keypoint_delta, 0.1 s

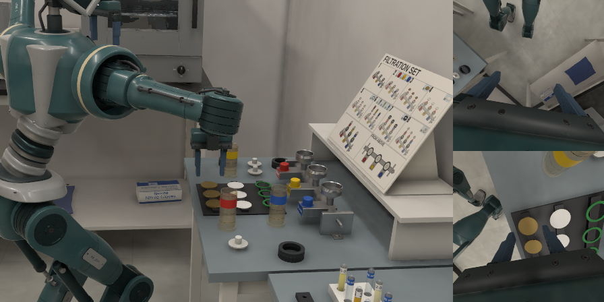R -17 572 1444, 0 100 0, 99 0 15, 56. L -375 272 1789, 0 100 0, -72 0 69, 110. Base. Camera 1391, 2 33 94, 100 -5 0

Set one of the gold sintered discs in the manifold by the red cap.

R499501500 L500500500 B500500500
